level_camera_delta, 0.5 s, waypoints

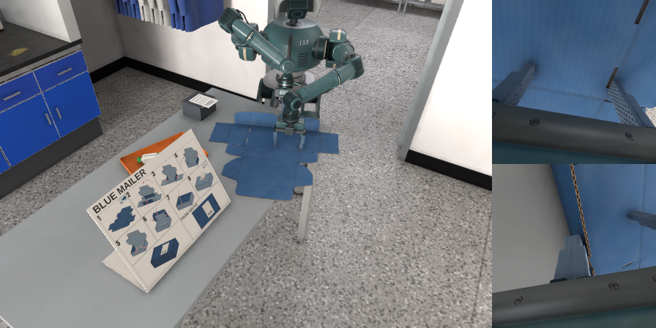R 163 897 1368, -5 95 -32, -16 -33 -93, 0. L 177 949 1223, 0 100 -1, 98 0 -18, 100. Base. Camera 964, 0 66 76, 100 0 0

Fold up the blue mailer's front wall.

R451519470479501504501 L502516503501501499501 B500500500
